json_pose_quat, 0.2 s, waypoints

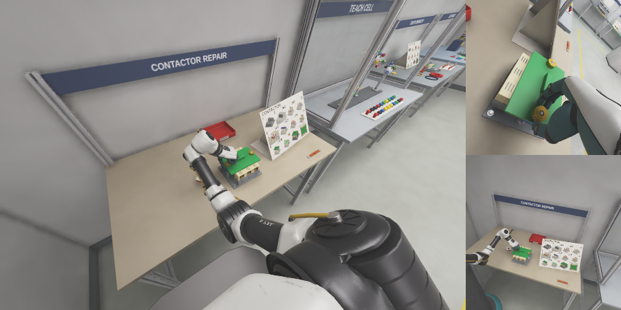R 513 -291 118, 1 0 -100, -9 -100 -1, 29, tips 15 25 124, 24 69 126, 6 69 125, -10 40 64, -22 40 57. Base. Head -32 46. Camera 61 -45 709, 59 -36 -72, -52 -85 0
{"arm": {"position": [0.513, -0.291, 0.118], "rotation": [0.002, -0.999, 0.043, -0.003], "gripper": 0.029, "thumb": [0.015, 0.025, 0.124], "index": [0.024, 0.069, 0.126], "middle": [0.006, 0.069, 0.125], "ring": [-0.010, 0.040, 0.064], "little": [-0.022, 0.040, 0.057]}, "base": [0.000, 0.000, 0.000], "head": [-0.550, 0.801]}

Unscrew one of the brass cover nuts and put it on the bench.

{"arm": {"position": [0.513, -0.290, 0.120], "rotation": [0.000, -0.997, 0.082, 0.001], "index": [0.024, 0.068, 0.126], "ring": [-0.010, 0.040, 0.066], "little": [-0.022, 0.040, 0.059]}, "base": [0.000, 0.001, 0.000]}
